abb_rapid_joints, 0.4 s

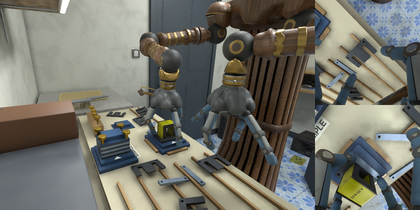R joints 12 83 -100 93 80 -86 -99, 621 84 67, 1 -10 -99, -100 -5 -1, 75, tips 0 -47 179, 118 0 176, 1 48 179, -117 0 177. L joints 70 87 -100 126 81 -84 60, 534 330 115, 0 0 -100, -100 -6 0, 88, tips 0 54 178, 146 0 158, 0 -54 179, -146 0 158. Torso joints 367. Camera 951 688 391, -42 -85 -31, -90 44 2
T_ROB_R: MoveAbsJ [11.5,82.8,-99.6,93.4,80.4,-86.4,-99.5], vmax, fine, tool0;
T_ROB_R: g_MoveTo 74.9;
T_ROB_R: Set_thumb [0.0,-46.6,178.9];
T_ROB_R: Set_index [117.7,0.0,176.1];
T_ROB_R: Set_middle [0.5,47.9,179.2];
T_ROB_R: Set_ring [-117.2,0.0,176.7];
T_ROB_L: MoveAbsJ [70.3,86.7,-100.3,126.3,80.8,-83.6,60.0], vmax, fine, tool0;
T_ROB_L: g_MoveTo 88.4;
T_ROB_L: Set_thumb [0.0,53.9,178.5];
T_ROB_L: Set_index [145.8,0.0,157.7];
T_ROB_L: Set_middle [-0.1,-54.1,178.8];
T_ROB_L: Set_ring [-145.5,0.0,157.6];
Set_torso [367.2];

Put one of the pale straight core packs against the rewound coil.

T_ROB_R: MoveAbsJ [11.5,82.7,-99.6,93.5,80.3,-86.3,-99.4], vmax, fine, tool0;
T_ROB_R: g_MoveTo 89.2;
T_ROB_R: Set_thumb [0.0,-54.4,178.7];
T_ROB_R: Set_index [145.3,0.0,158.4];
T_ROB_R: Set_middle [-0.5,54.5,178.7];
T_ROB_R: Set_ring [-144.8,0.0,158.2];
T_ROB_L: g_MoveTo 88.3;
T_ROB_L: Set_thumb [0.0,53.8,178.4];
T_ROB_L: Set_index [146.1,0.0,157.9];
T_ROB_L: Set_middle [-0.1,-53.9,178.4];
T_ROB_L: Set_ring [-145.8,0.0,157.4];
